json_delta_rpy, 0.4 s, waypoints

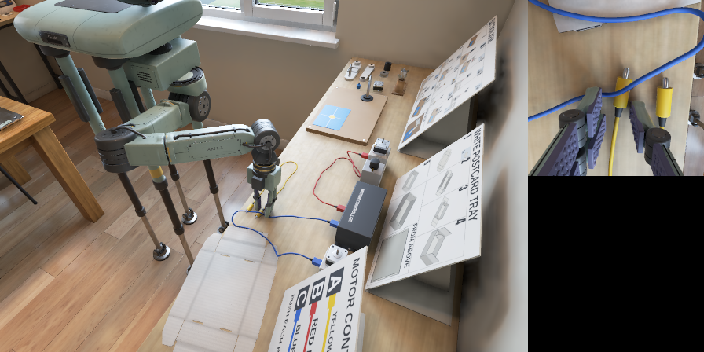R 589 -173 21, 0 -14 -99, -100 0 0, 25. Base. Camera 908 -706 750, -36 62 -69, 89 46 -5

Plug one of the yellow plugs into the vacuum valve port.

{"arm": {"position": {"x": 0.5, "y": -0.1, "z": 12.3}, "rotation": {"roll": -0.1, "pitch": 0.2, "yaw": -0.1}}, "base": {"forward": 0.1, "left": 0.0, "turn_left": 0.0}}
